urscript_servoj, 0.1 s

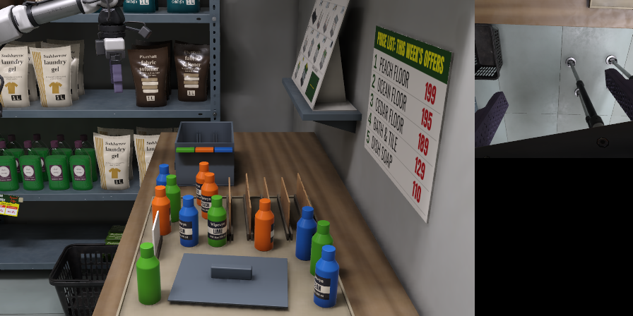R joints -100 106 67 110 -114 -105 -17, 553 275 305, 0 0 -100, 0 -100 0, 110. Torso joints 649. Base. Camera 473 -1103 587, 27 90 -34, 96 -29 1
servoj([-1.7428, 1.8524, 1.1705, 1.9204, -1.9849, -1.8284, -0.2909])
rq_move(0)
set_torso([0.649])
set_base([0.000, 0.000, 0.0000])

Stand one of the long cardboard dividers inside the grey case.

servoj([-1.7388, 1.8523, 1.1758, 1.9162, -1.9831, -1.8276, -0.2885])
set_base([0.002, 0.003, -0.0077])
